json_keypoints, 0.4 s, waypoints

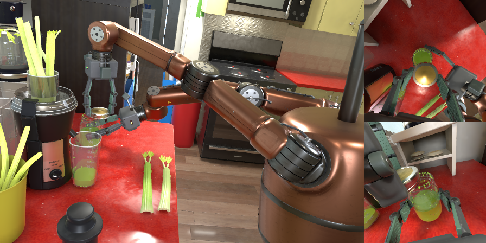R 767 409 61, 47 79 -38, 86 -51 0, 78. L 729 402 162, 0 0 -100, -26 -97 0, 72. Camera -98 959 569, 57 -72 -39, -73 -66 15
{"right": {"points": [710.2, 314.2, 106.9, 725.0, 434.6, 61.2, 809.1, 384.4, 61.3]}, "left": {"points": [728.4, 401.6, 281.8, 716.6, 357.5, 161.7, 740.4, 446.0, 161.8]}}

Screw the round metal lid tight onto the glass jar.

{"right": {"points": [696.2, 310.5, 110.2, 714.9, 428.6, 64.6, 791.4, 382.9, 64.6]}, "left": {"points": [734.1, 403.4, 280.5, 723.3, 363.2, 160.4, 745.0, 443.9, 160.6]}}
